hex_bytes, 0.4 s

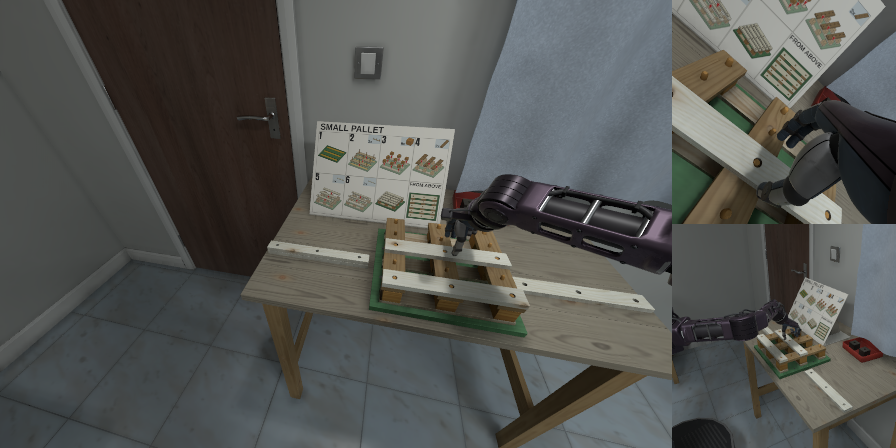R 269 392 433, -3 100 -1, 20 1 98, 48, tips 13 9 104, 20 70 105, 5 70 105, -8 34 52, -18 33 48. Base. Camera 488, 0 62 79, 100 0 0

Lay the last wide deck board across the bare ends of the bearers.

3C07FC7BA7FA7E78206838008008008017F28018008008008017FF8258037F580F800800800
